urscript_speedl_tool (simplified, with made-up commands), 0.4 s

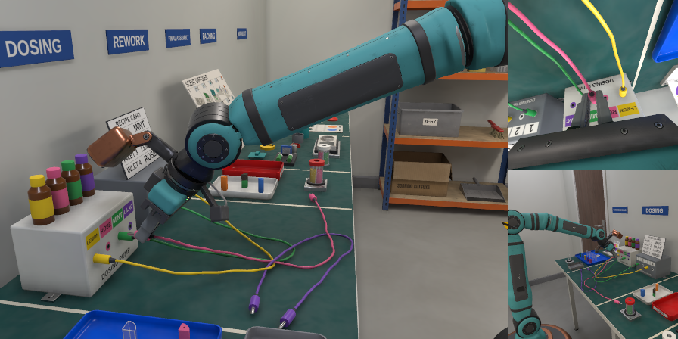R -191 336 693, -58 80 16, -26 1 -97, 12. Camera 422, 0 31 95, 100 1 0

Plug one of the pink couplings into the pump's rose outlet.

speedl(in_tool([0.000, 0.012, 0.031, -0.04, -0.01, -0.03]), a=5)
rq_move(254)
